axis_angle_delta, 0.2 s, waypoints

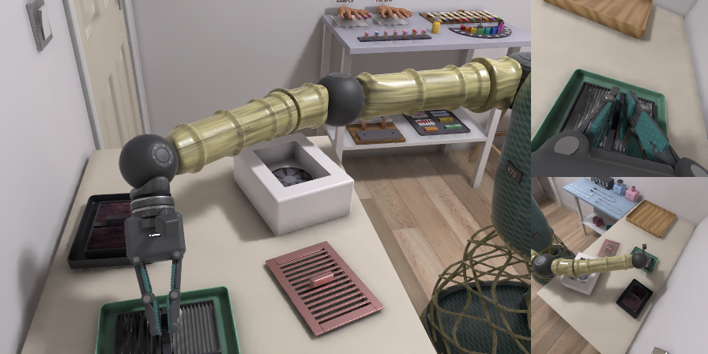R 935 353 855, -6 71 -70, 100 9 1, 11. Camera 844 818 1392, -9 -83 -55, -99 11 0

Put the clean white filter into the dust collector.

position: -0.2 -0.1 1.8; rotation: 0.00 0.03 -1.00 0.5; gripper: 0.0
